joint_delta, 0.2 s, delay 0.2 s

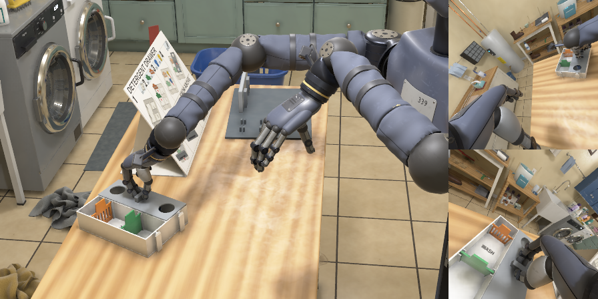R joints 93 27 -112 64 62 -76 99, 701 -282 957, -1 -3 -100, 61 -79 2, 12, tips 15 30 125, 24 57 125, 6 56 126, -10 43 56, -22 42 51. L joints 109 32 -79 118 77 -98 84, 466 65 1202, 0 0 -100, -100 0 0, 96, tips 15 12 123, 21 -106 124, 4 -106 125, -13 -107 122, -28 -104 102. Torso joints 734. Base. Camera 946 1132 1909, -27 -82 -51, -94 34 -4

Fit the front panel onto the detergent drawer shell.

R515500487505513501501515t500496500i500509500m500511499r500499505l501498505 L500500500500500500501500 B500500500
